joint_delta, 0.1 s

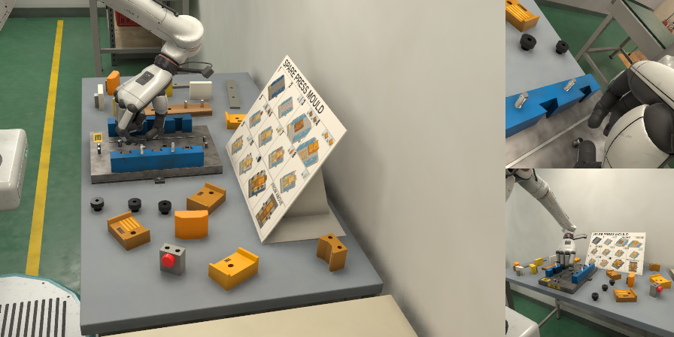R joints -8 26 98 -54 118 121, 483 -14 54, -8 -3 -100, -86 -51 9, 9, tips 24 45 154, 25 88 157, 9 61 104, -14 57 93, -30 55 83. Torso joints 468. Base. Camera 409 -1281 750, 24 82 -52, 97 -25 6

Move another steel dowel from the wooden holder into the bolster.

R471484456433593424501t500499501i500500499m500500501r500500500l500501502 B500500500
